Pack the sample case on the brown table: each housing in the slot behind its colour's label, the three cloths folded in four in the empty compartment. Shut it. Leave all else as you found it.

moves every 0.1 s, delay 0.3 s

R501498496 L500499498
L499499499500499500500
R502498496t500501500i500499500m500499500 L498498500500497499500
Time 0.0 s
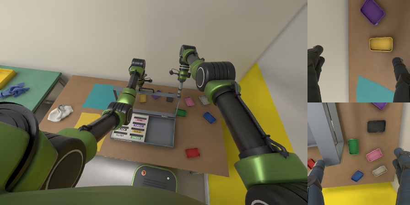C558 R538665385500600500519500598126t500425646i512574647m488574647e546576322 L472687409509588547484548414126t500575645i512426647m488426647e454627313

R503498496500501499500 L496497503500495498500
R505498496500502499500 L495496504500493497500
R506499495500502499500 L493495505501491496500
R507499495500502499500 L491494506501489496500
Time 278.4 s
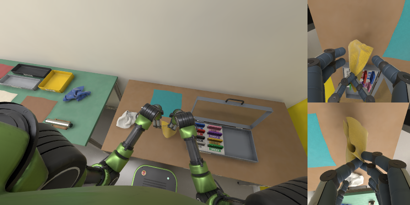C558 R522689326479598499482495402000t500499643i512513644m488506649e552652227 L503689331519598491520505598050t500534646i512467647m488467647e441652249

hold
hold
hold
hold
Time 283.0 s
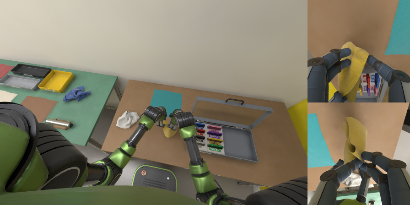C558 R522689326479598499482495402000t500499643i512513644m488506649e552652227 L510702336521597492536500593026t500522645i512478646m488479646e443652253

Lt500496500i500504500m500504500
Lt500496500i500504500m500504500
Lt500496500i500504500m500504500
Lt500496500i500504500m500504500
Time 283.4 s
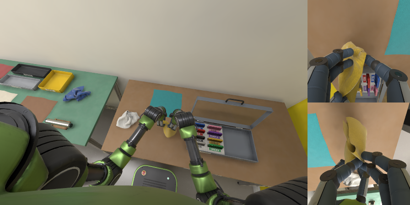C558 R522689326479598499482495402000t500499643i512513644m488506649e552652227 L510702336521597492536500593017t500517645i512483646m488483646e443652253

Lt500496500i500504500m500504500
Lt500496500i500504500m500505500
Lt500496500i500504500m500505500
Lt500496500i500504500m500505500
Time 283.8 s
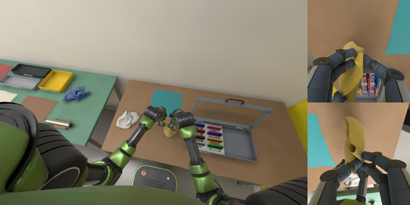C558 R522689326479598499482495402000t500499643i512513644m488506649e552652227 L510702336521597492536500593007t500512645i512488646m488488646e443652253

Lt500496500i500504500m500505500
Lt500495500i500505500m500505500
Lt500494500i500505500m500506500
Lt500498499i500506499m500507499
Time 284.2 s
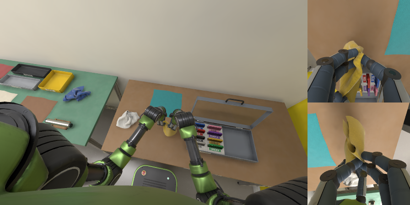C558 R522689326479598499482495402000t500499643i512513644m488506649e552652227 L510702336521597492536500593000t500509646i512491647m488492647e443652253

Li500508499
Lt500494497i500504498m500506497
Lt500482492i500511494m500513493
Lt500472485i500519490m500521489
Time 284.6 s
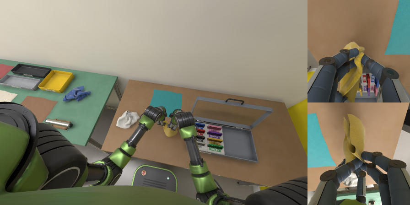C558 R522689326479598499482495402000t500499643i512513644m488506649e552652227 L510702336521597492536500593000t500509647i512492648m488493649e443652253

Lt500467479i500524486m500526485
Lt500469480
hold
hold
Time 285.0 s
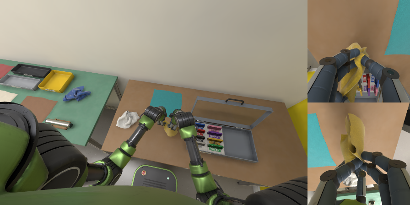C558 R522689326479598499482495402000t500499643i512513644m488506649e552652227 L510702336521597492536500593000t500507646i512493647m488494648e443652253

hold
hold
hold
hold
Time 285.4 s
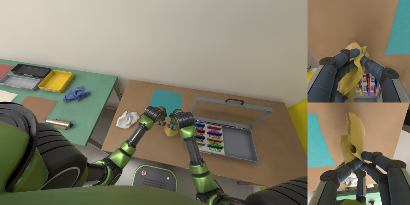C558 R522689326479598499482495402000t500499643i512513644m488506649e552652227 L510702336521597492536500593000t500506646i512494647m488494648e443652253

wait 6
L498498498500499500500
L496495497500498500500
L494492497499497500500
L493490496499497500500
L492489496499496500500
L492488495499496501500
L492486494499495501500
